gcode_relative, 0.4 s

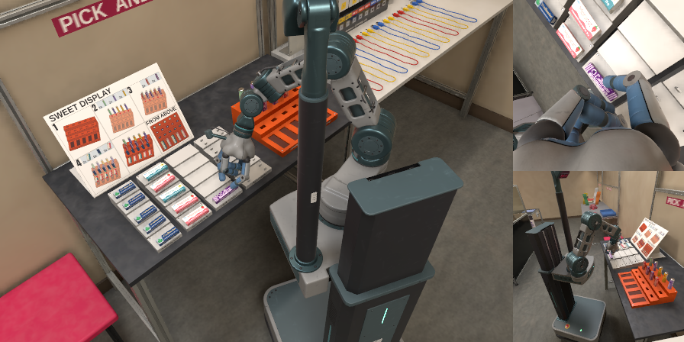R 289 280 921, -22 43 -88, 40 -78 -48, 0, tips 0 23 127, 24 0 158, 0 -18 94, -24 0 158. Base. Camera -615 425 1875, 68 -18 -71, -31 -95 -6

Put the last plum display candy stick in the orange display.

G91 G1 X0.1 Y1.3 Z-31.6 A0.0 B-0.2 C0.0 S0.2
